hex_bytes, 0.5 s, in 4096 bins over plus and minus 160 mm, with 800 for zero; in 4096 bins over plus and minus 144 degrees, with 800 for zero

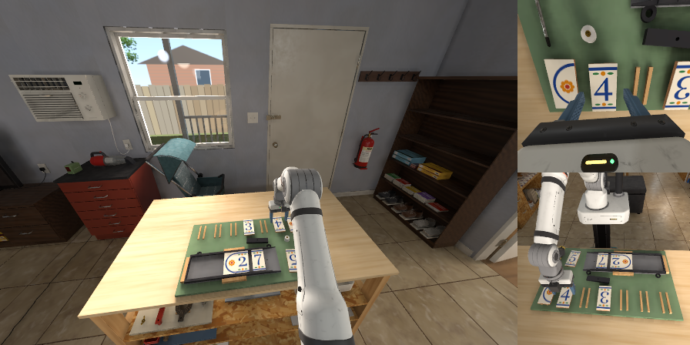R 111 689 714, 0 100 0, -98 0 -19, 72. Camera 749, 0 48 88, 100 0 0

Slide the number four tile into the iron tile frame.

7F980291A7FA7F87F9581
